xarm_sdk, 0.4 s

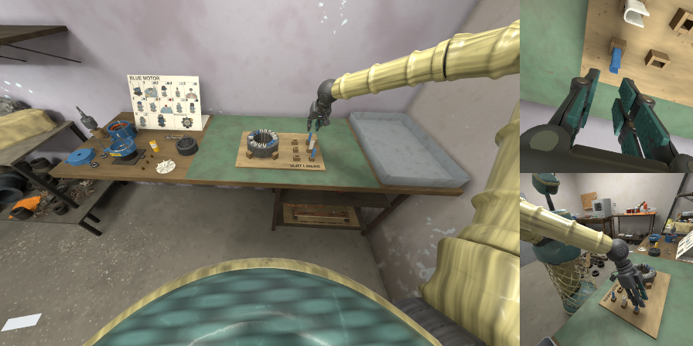R 889 -332 130, 42 -6 -91, 13 99 0, 28. Base. Camera 130 -6 618, 67 -5 -74, -7 -100 0
arm.set_servo_cartesian([889.1, -331.9, 130.2, 179.9, 25.0, 172.2])
arm.set_gripper_position(216)
base.move(0.0, 0.0, 0.0)

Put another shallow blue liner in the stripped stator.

arm.set_servo_cartesian([888.9, -330.5, 130.2, 179.9, 25.0, 172.2])
